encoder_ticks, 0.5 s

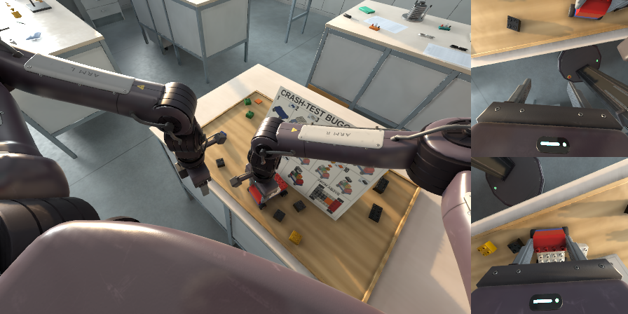R joints 87 1 -111 87 -69 -2 35, 402 51 77, 0 0 -100, 63 78 0, 63. L joints 117 59 -129 135 -69 -1 -57, 328 225 168, 0 0 -100, -63 -78 0, 74. Torso joints 887. Base. Head 21 55. Camera 118 26 687, 53 20 -82, 36 -93 0
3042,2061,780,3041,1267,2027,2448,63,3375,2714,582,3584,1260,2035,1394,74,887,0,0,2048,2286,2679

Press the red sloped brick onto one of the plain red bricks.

3043,2061,784,3048,1264,2024,2455,74,3379,2716,584,3592,1256,2035,1400,74,886,0,0,2048,2285,2679
